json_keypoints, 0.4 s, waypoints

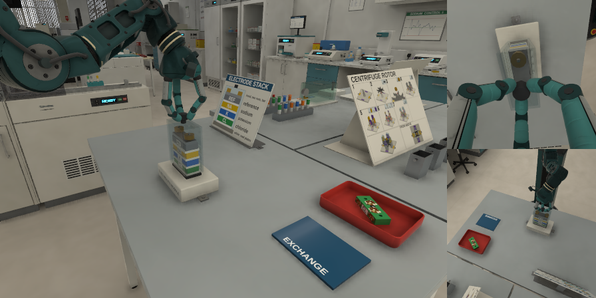R 538 185 200, 0 0 -100, -82 57 0, 18, tips 0 -17 151, 14 8 151, -15 9 151. Base. Camera 328 -419 385, 44 80 -41, 88 -48 0
{"arm": {"points": [538.4, 184.6, 319.9, 553.7, 174.5, 199.8, 522.7, 195.9, 199.9], "thumb": [0.0, -17.3, 151.3], "index": [14.5, 8.3, 151.3], "middle": [-15.2, 8.8, 151.3]}, "base": [0.0, 0.0, 0.000]}

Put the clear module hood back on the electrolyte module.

{"arm": {"points": [538.4, 185.1, 309.6, 547.9, 179.1, 189.5, 528.5, 192.2, 189.6], "thumb": [0.0, -4.4, 145.3], "index": [-3.2, -1.5, 141.2], "middle": [3.7, -1.2, 140.5]}}
